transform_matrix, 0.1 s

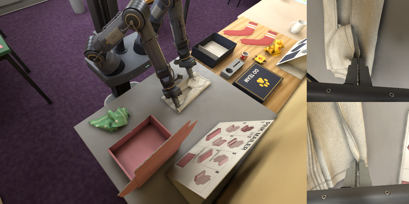R 522 -14 26, 62 -1 -79, 79 0 62, 4. L 430 221 31, 57 -1 -82, -82 1 -58, 2. Base. Camera 784 -478 832, -39 39 -83, 69 73 2
right matrix: 0.005 0.787 0.617 0.522 1.000 -0.001 -0.006 -0.014 -0.004 0.617 -0.787 0.026; gripper: 0.004
left matrix: -0.008 -0.818 0.575 0.430 -1.000 0.006 -0.006 0.221 0.001 -0.575 -0.818 0.031; gripper: 0.002
base: 0.000 0.000 0.000

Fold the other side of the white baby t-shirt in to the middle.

right matrix: 0.005 0.786 0.618 0.523 1.000 -0.001 -0.006 -0.015 -0.004 0.618 -0.786 0.026; gripper: 0.012
left matrix: -0.008 -0.816 0.578 0.430 -1.000 0.006 -0.006 0.221 0.001 -0.578 -0.816 0.031; gripper: 0.012
